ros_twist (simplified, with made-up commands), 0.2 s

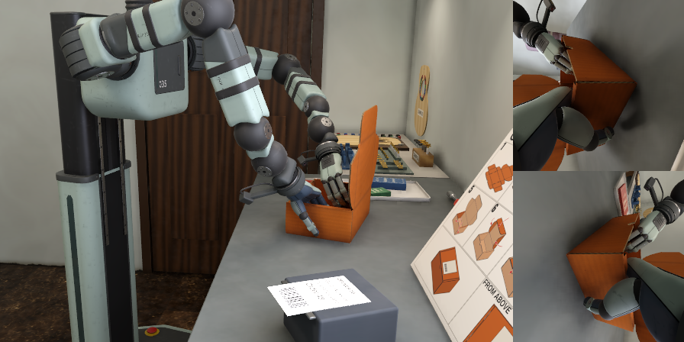R 527 -106 19, 46 -6 -88, 7 100 -3, 17, tips 11 26 103, 14 55 104, 4 57 104, -10 57 101. L 543 95 22, 49 1 -87, -4 100 -1, 17, tips 12 -25 103, 20 -54 104, 4 -55 104, -10 -56 102. Base. Camera 737 -1059 390, -33 91 -25, 94 34 1

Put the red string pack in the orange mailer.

right_twist: {linear: {x: 0.000, y: 0.000, z: 0.000}, angular: {x: 0.00, y: 0.00, z: 0.00}}
right_gripper: {position: 0.025}
right_thumb: {thumb_x: 0.000, thumb_y: 0.000, thumb_z: 0.000}
right_index: {index_x: 0.010, index_y: -0.002, index_z: 0.001}
right_middle: {middle_x: 0.000, middle_y: 0.000, middle_z: 0.000}
right_ring: {ring_x: 0.000, ring_y: 0.000, ring_z: 0.000}
left_twist: {linear: {x: 0.000, y: 0.000, z: 0.000}, angular: {x: 0.00, y: 0.00, z: 0.00}}
left_gripper: {position: 0.023}
left_thumb: {thumb_x: 0.000, thumb_y: -0.005, thumb_z: 0.004}
left_index: {index_x: -0.003, index_y: -0.002, index_z: 0.005}
left_middle: {middle_x: 0.001, middle_y: -0.005, middle_z: 0.007}
left_ring: {ring_x: 0.000, ring_y: 0.000, ring_z: 0.000}
cmd_vel: {linear: {x: 0.000, y: 0.000}, angular: {z: 0.00}}
